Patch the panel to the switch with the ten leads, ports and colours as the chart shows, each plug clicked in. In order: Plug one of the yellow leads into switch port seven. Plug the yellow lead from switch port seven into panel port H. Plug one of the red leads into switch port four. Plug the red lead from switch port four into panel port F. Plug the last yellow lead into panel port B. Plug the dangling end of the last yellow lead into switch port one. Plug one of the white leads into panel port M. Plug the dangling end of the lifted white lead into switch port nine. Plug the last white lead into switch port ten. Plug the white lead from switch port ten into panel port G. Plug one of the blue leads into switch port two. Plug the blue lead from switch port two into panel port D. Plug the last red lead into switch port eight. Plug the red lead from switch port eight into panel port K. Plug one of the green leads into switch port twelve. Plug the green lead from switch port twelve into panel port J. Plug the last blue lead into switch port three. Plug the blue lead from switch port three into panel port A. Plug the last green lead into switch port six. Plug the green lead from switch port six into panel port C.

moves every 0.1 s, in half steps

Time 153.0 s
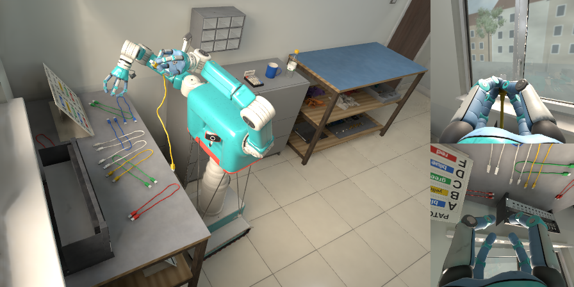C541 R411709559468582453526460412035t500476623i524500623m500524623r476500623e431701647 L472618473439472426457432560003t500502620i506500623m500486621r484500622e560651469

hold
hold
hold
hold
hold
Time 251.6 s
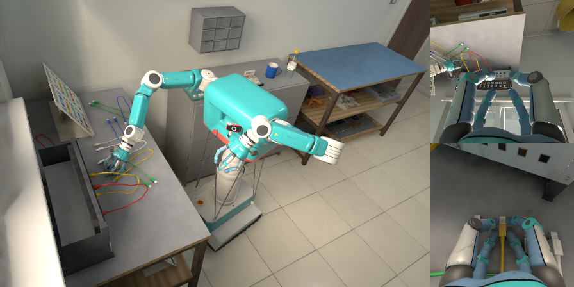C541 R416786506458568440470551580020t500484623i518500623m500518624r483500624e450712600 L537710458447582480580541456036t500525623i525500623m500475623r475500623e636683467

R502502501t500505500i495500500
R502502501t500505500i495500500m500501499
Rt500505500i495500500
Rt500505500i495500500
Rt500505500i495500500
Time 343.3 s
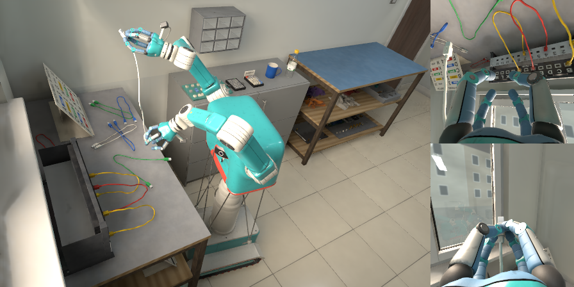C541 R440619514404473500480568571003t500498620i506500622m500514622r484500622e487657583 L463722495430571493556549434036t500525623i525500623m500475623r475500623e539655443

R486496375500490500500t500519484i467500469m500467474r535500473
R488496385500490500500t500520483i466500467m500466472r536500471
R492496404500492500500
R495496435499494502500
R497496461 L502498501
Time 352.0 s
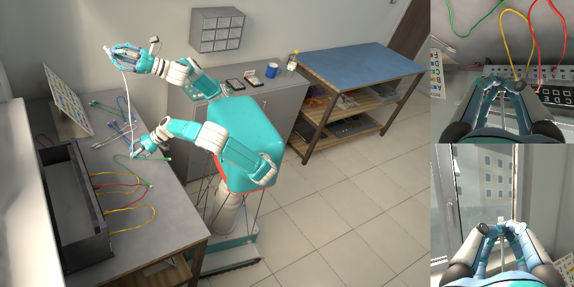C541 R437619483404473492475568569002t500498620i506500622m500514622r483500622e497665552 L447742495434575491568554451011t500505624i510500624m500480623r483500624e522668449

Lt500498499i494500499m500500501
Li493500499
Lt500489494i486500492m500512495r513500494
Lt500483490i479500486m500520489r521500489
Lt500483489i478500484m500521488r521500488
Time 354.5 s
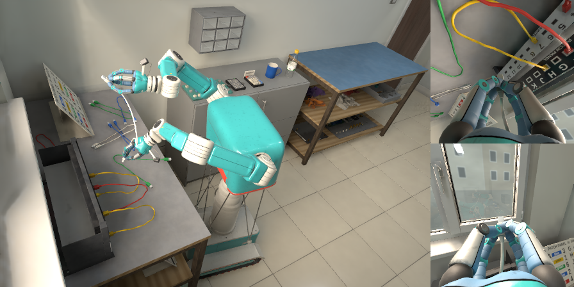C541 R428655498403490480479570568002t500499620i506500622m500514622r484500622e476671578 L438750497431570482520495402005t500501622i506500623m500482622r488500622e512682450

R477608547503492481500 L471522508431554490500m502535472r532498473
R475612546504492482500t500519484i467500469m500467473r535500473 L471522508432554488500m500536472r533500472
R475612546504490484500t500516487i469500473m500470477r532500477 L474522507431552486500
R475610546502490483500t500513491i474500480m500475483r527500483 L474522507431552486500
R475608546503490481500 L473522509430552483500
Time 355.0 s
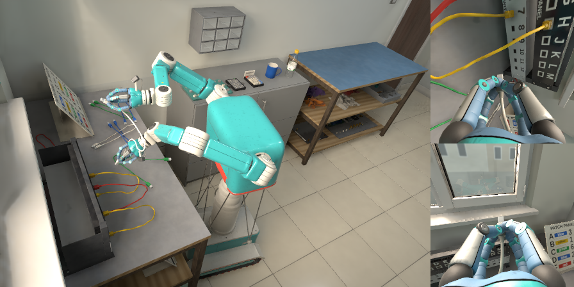C541 R421687510404506472485572568002t500498620i506500622m500514622r484500622e466683596 L430757499428564473471437428005t500501622i506500623m500482622r488500622e508686462

R475610546504490482500 L471522508428550482500e488530538
R475610546504490484500i473500479 L473522509429550480500e481548520
R475610546502492483500 L473522509430548479500e478564505
R475612546502492483500 L471522508430546479500e479572501
R474610547504490482500 L473522505432544480500e483564512
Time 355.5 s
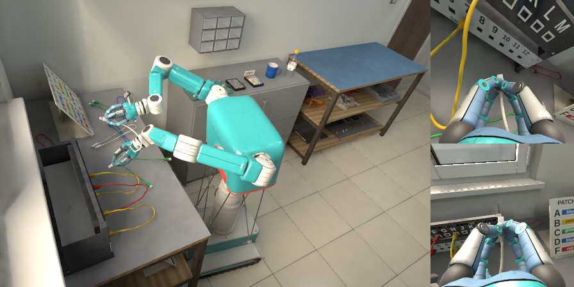C541 R414719522409522464490572569002t500499620i506500623m500514622r484500622e462697612 L422764501426558466438421499006t500501622i506500623m500482622r488500622e503700468

R474610547504490482500 L474520498436540480500e488554510
R476604544502490483500 L476516490445534481500
R479592537503492486500 L481514479456526485500e494538495
R484574532501494489500 L483510467468520488500
R490548520501496494500 L486510453481512493500
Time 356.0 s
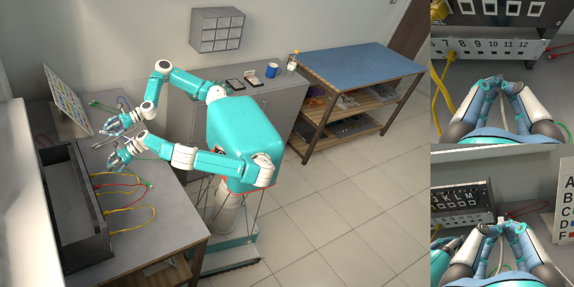C541 R408744532416534458495572570002t500499620i506500623m500514622r484500622e463709624 L415769495425554461433441545006t500501622i506500623m500482622r488500622e501710468

R494526513502498496500 L487504445490508497500
R499508506 L491504442496504498500
L493502443
L495502455
L496500471
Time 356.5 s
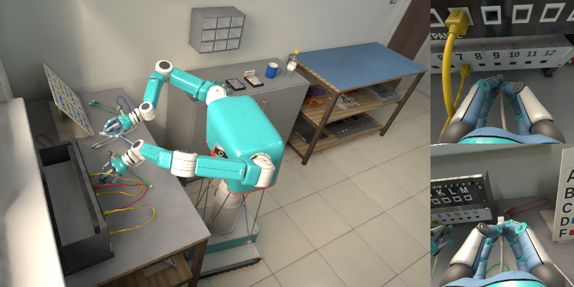C541 R408747533417536458495571570002t500499620i506500623m500514622r484500622e463710626 L413770481425553461434443549005t500501622i506500623m500482622r488500622e502710458

L499498488
hold
L502496501
hold
R500498500
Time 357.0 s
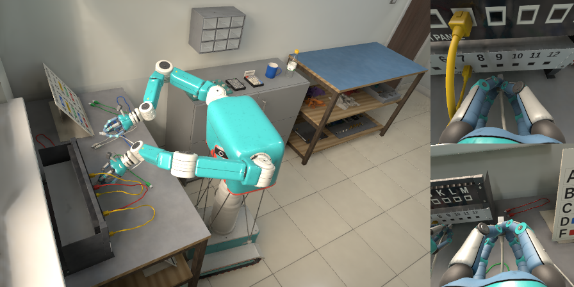C541 R408746533417536458495571570002t500499620i506500623m500514622r484500622e463710626 L413770480425554461434443548005t500501622i506500623m500482622r488500622e502710457

hold
hold
hold
hold
hold
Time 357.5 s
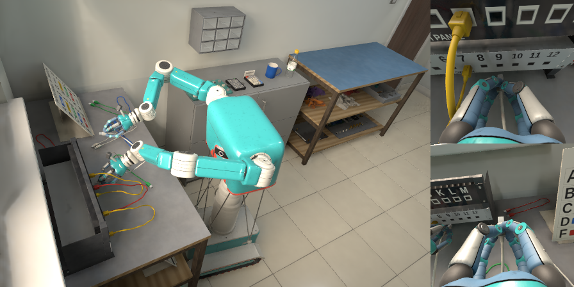C541 R407747533417536458495571570002t500499620i506500623m500514622r484500622e463710626 L413770480425554461434443548005t500501622i506500623m500482622r488500622e502710457

hold
hold
hold
hold
hold
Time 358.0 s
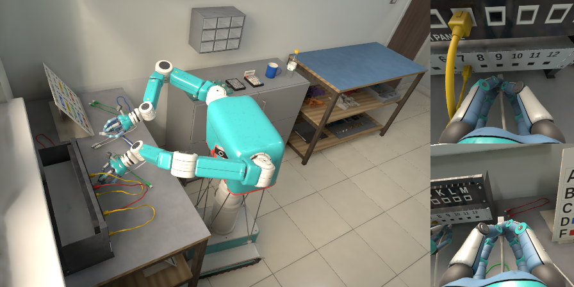C541 R407747533417536458495571570002t500499620i506500623m500514622r484500622e463710626 L413770480425554461434443548005t500501622i506500623m500482622r488500622e502710457

hold
hold
hold
hold
hold
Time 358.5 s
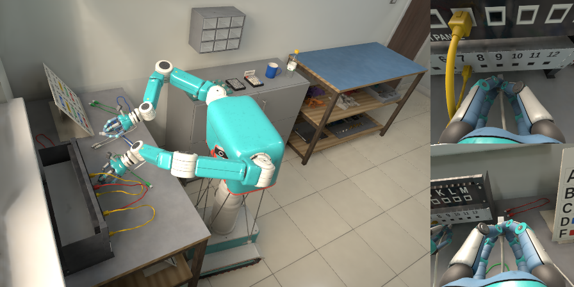C541 R407747533417536458495571570002t500499620i506500623m500514622r484500622e463710626 L413770480425554461434443548005t500501622i506500623m500482622r488500622e502710457

hold
hold
hold
hold
L500498500495500502500
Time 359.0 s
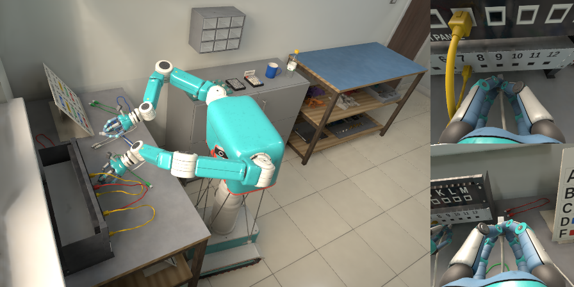C541 R407747533417536458495571570002t500499620i506500623m500514622r484500622e463710626 L413770480425553461434443549005t500501622i506500623m500482622r488500622e502710457

L496498498489502504500
L496498498487504504500
L496498496484504505500
L496500498483502507500
L496500498484502505500
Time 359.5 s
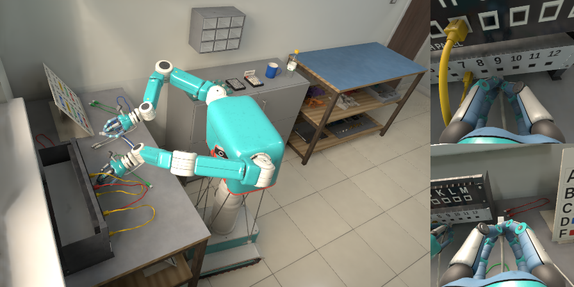C541 R407747533417536458495571570002t500499620i506500623m500514622r484500622e463710626 L411771479422544456438447558005t500501622i506500623m500482622r488500622e501712460

L495498497487504504500
L493498496488504505500
L491498496
L489496495497500501500
L492496494
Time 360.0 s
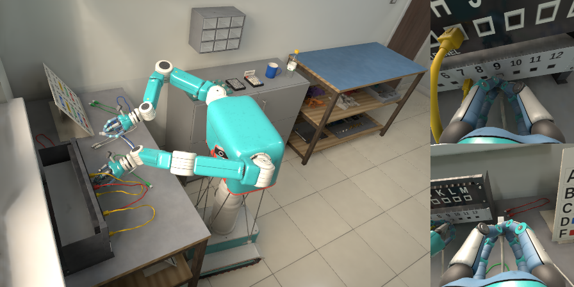C541 R407747533417536458495571570002t500499620i506500623m500514622r484500622e463710626 L408771478420538454440450563005t500501622i506500623m500482622r488500622e501714462

L494496495
L493496496
L494496495
hold
hold
hold
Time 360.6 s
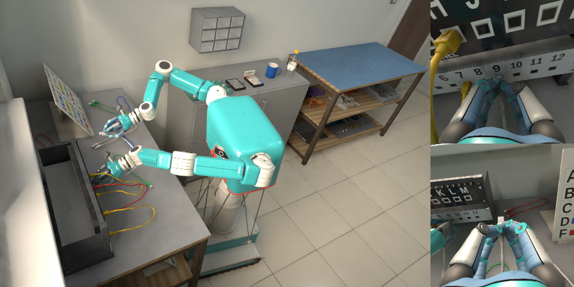C541 R407747533417536458495571570002t500499620i506500623m500514622r484500622e463710626 L407771478420539455440450563005t500501622i506500623m500482622r488500622e501715463

L496496496
hold
hold
hold
hold
L499498497496500498500
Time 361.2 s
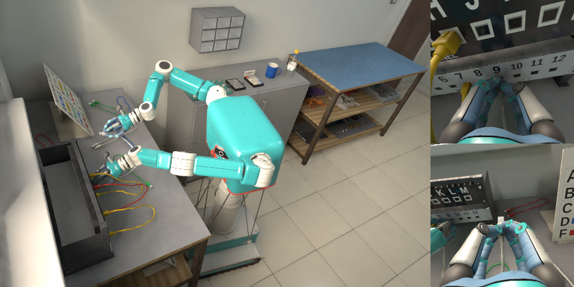C541 R407747533417536458495571570002t500499620i506500623m500514622r484500622e463710626 L407771477420539455440450563005t500501622i506500623m500482622r489500622e501715463

L499498497493500496500
L499498497491498496500
L499498497491498496500
L497498496493500496500r532500473
L496498496
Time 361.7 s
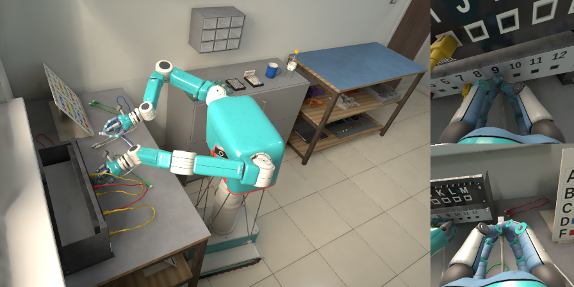C541 R407747533417536458495571570002t500499620i506500623m500514622r484500622e463710626 L406771478421538452439456566005t500500622i506500623m500482622r489500621e501716465

L495496493
L493496492t500476479
hold
hold
L495498493497500501500r531499474
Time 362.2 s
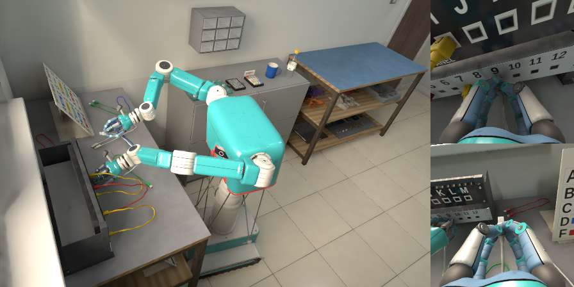C541 R408747533417536458495571570002t500499620i506500623m500514622r484500622e463710626 L406771478421539452438457566005t500500621i507500623m500481622r489500621e501716465

Lm501537472r531499474
Lm501537472r531499474
Lm501537472r531499474
Lm501537472r531499474
Lm501537472r531499474
Lm501537472r531499474
Lm501537472r531499474
Lm501537472r531499474
L496496491503498504500m501537472r531499474
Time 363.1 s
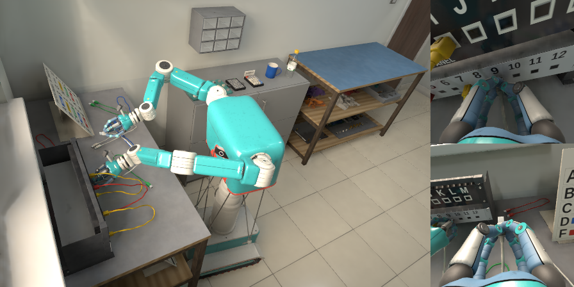C541 R408747533417536458495571570002t500499620i506500623m500514622r484500622e463710626 L406771478421538452439457566005t500500621i507500623m500481622r489500621e501716466

L497496492508498506500m501537472r531499474
L497496492510500507500m501537472r531499474
L499496493510500507500m501537472r531499474
L501496494513500506500m501537472r531498474
L501496494513500506500m502537472r531498474
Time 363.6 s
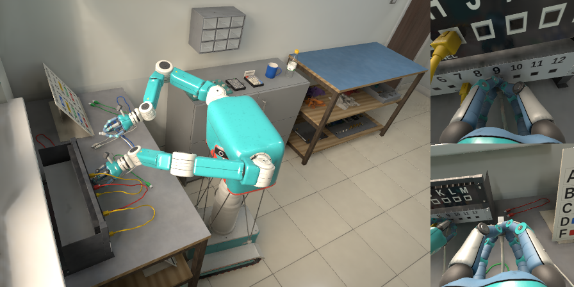C541 R407747533417536458495571570002t500499620i506500623m500514622r484500622e463710626 L406770477419539456441447561005t500500621i506500623m500481622r489500621e501715462

L500496496510500507500m502537472r531498474e501494494
L500496496508500506500m502537471r531498473
L498496495m502537471r531498473
L495498493m502537471r531498473
Lm500536472r532500472
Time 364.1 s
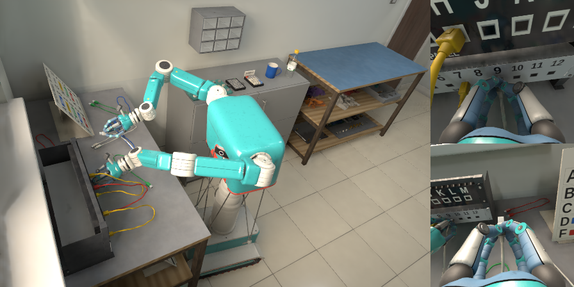C541 R408747533417536458495571570002t500499620i506500623m500514622r484500622e463710626 L406770477418539458443443559005t500500621i506500623m500481622r489500621e501714461

hold
hold
Rr527500482
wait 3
L496498496498498499500
L496498496493498496500
L496498496491500496500
L497498496489500495500
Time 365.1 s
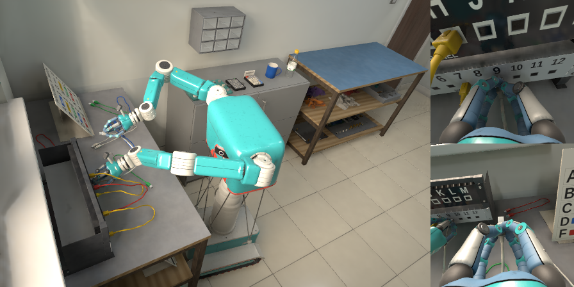C541 R408747533417536458495571570002t500499620i506500623m500514622r484500622e463710626 L406770477419539456441448562005t500500621i507500623m500481622r489500621e501715463

L497498496489500495500r531500473
L497498496489500495500m500537472
L499498497489498495500
L499498497487498494500
L501498498487500494500
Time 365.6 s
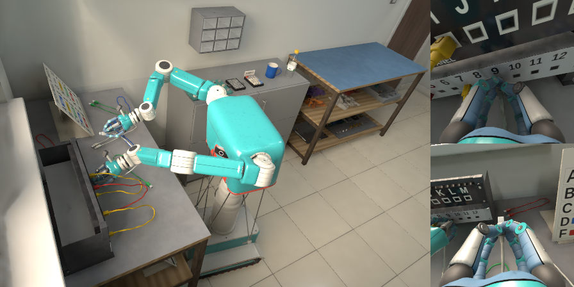C541 R407747533417536458495571570002t500499620i506500623m500514622r484500622e463710626 L406771477422538451438457566005t500500621i507500623m500481622r490500621e501716466

L502498496487500494500
L500498496489500495500
L500498496493498496500
L498498495t500477480
L496498491
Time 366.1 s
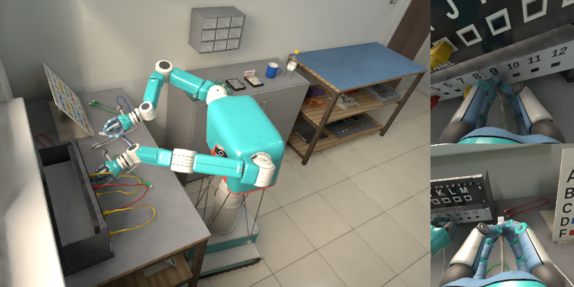C541 R407747533417536458495571570002t500499620i506500623m500514622r484500622e463710626 L406771478423538449437464569005t500499621i507500623m500481623r490500621e501717468

L496498491498500499500
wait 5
Lr530499474
Lm501537472r530499474
Lm501537472r530499474
Lm501537472r530499474
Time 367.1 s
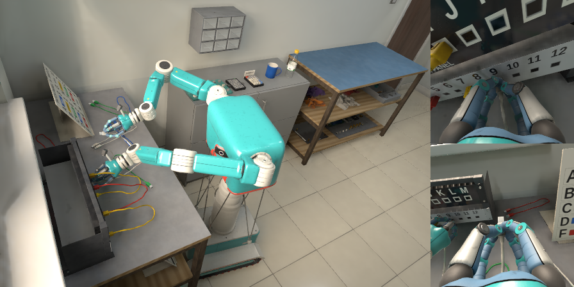C541 R408747533417536458495571570002t500499620i506500623m500514622r484500622e463710626 L406771478423538449437465569005t500499621i507500623m500481622r490500621e501717468

Lm501537471r530499474
L499498493m501537471r530499474
Lm501537471r530499474
Lm501537471r530499474
L496498491m501537471r530499474
L492498489m501537471r530499474
L489498486m501537471r530499474
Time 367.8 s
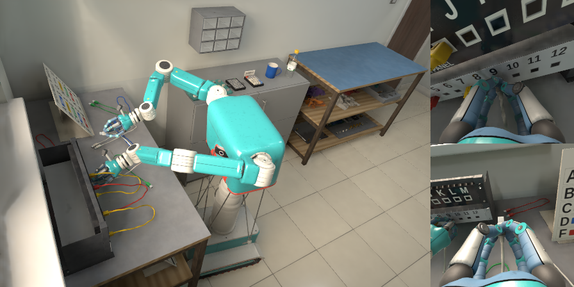C541 R408746533417536458495571570002t500499620i506500623m500514622r484500622e463710626 L406771478423538449437465569005t500499621i507500623m500481622r490500621e501717468

L486498484m501537472r529499475
L482500482m501537472r529499475
L483500480r529500474
L483500480r529500475
hold
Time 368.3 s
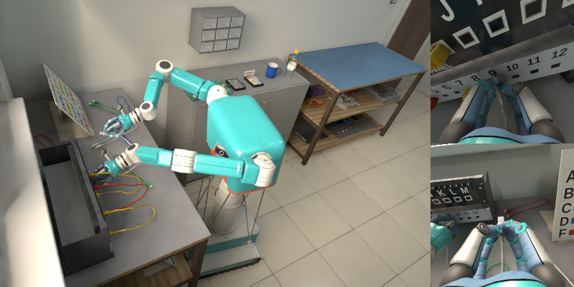C541 R408746533417535458495571570002t500499620i506500623m500514622r484500622e463710626 L405771478423539449437465569005t500498620i507500623m500480622r492500620e501719469

L488498483
L495498484
L497498487
L497498487
hold
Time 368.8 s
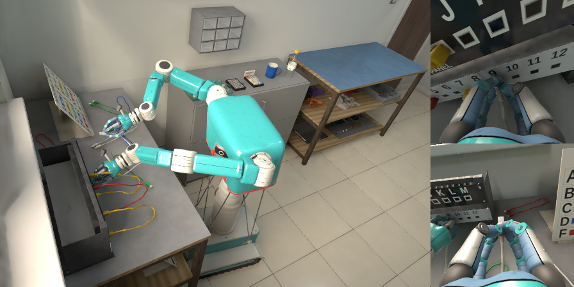C541 R408747533417536458495571570002t500499620i506500623m500514622r484500622e463710626 L405771478423538449437465569005t500498620i507500623m500480622r492500620e501718469

L497498487
hold
hold
Lt500488491i479500485m500522489r516500489
Lt500501500i499500500m500501500r501500500
Lt500502500i501500500m500499500r499500500
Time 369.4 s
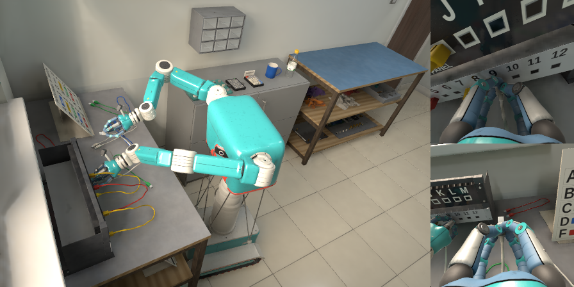C541 R408746533417536458495571570002t500499620i506500623m500514622r484500622e463710626 L405771477423538449437465569006t500498620i508500623m500479623r492500620e501718469

Lt500503500i502500500m500498500r497500500
Lt500504501i502500499m500497500r497500500
Lt500514502i508500499m500493500r491500501
Lt500521502i509500499m500491500r486500502
Lt500518502m500495500r484500503
